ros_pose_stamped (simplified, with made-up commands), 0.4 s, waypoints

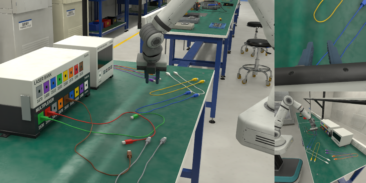R 535 173 93, 26 -42 -87, -85 -53 0, 28. Base. Camera -304 1319 521, 59 -74 -32, -78 -63 3
pose: {position: {x: 0.5350, y: 0.1728, z: 0.0928}, orientation: {x: 0.845, y: -0.470, z: 0.223, w: 0.124}}
gripper: {position: 0.0284}
base: {forward: 0.0000, left: 0.0000, turn_left: 0.000}

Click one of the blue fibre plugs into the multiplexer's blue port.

pose: {position: {x: 0.4975, y: 0.0661, z: 0.0747}, orientation: {x: 0.713, y: -0.653, z: 0.187, w: 0.174}}
